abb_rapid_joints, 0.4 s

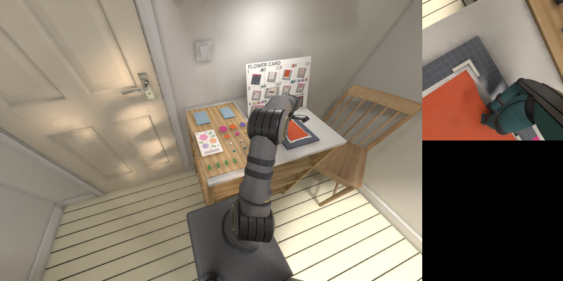R joints 22 36 -33 84 20 49 -158, 406 -415 32, 21 -78 -59, -3 60 -80, 0, tips 13 35 104, 18 41 105, 4 43 105. Torso joints 431. Base. Head -18 50. Camera 13 134 579, 61 -20 -77, -31 -95 0
MoveAbsJ [21.9,36.3,-33.4,83.6,20.3,49.0,-158.1], vmax, fine, tool0;
g_MoveTo 0.0;
Set_thumb [12.9,34.6,103.7];
Set_index [17.6,41.5,105.2];
Set_middle [3.9,42.6,105.1];
Set_torso [430.8];
Set_base [0.0,0.0,0.0];
Set_head [-17.9,50.0];

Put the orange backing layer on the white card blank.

MoveAbsJ [20.6,37.2,-34.7,83.0,19.9,49.5,-153.4], vmax, fine, tool0;
Set_thumb [16.8,63.5,88.2];
Set_index [14.8,16.6,90.3];
Set_middle [4.3,30.6,97.2];
Set_base [0.1,0.1,0.0];
Set_head [-17.8,50.0];
